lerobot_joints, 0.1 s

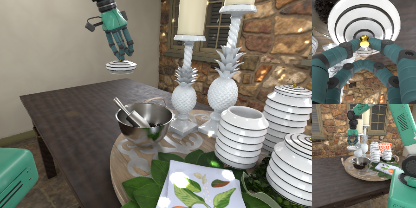R joints 15 22 94 -16 49 -43, 564 -192 375, 21 -27 -94, 80 60 1, 8, tips 18 -11 146, 18 13 146, -18 4 145, -18 -6 145. Torso joints 818. Camera -94 -330 449, 93 2 -37, 4 -100 3
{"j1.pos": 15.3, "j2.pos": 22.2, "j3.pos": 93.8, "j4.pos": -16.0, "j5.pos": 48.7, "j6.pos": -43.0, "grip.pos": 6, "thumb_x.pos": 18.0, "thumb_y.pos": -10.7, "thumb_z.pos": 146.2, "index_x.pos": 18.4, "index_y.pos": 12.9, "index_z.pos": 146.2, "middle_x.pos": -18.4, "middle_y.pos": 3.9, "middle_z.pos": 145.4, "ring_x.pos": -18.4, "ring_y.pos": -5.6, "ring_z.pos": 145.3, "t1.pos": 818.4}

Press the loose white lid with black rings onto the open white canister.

{"j1.pos": 22.0, "j2.pos": 19.5, "j3.pos": 90.7, "j4.pos": -12.9, "j5.pos": 53.0, "j6.pos": -51.8, "grip.pos": 0, "thumb_x.pos": 18.1, "thumb_y.pos": 12.6, "thumb_z.pos": 133.5, "index_x.pos": 18.4, "index_y.pos": -21.2, "index_z.pos": 126.2, "middle_x.pos": -18.4, "middle_y.pos": -27.1, "middle_z.pos": 124.4, "ring_x.pos": -18.4, "ring_y.pos": 24.4, "ring_z.pos": 125.3, "t1.pos": 818.5}
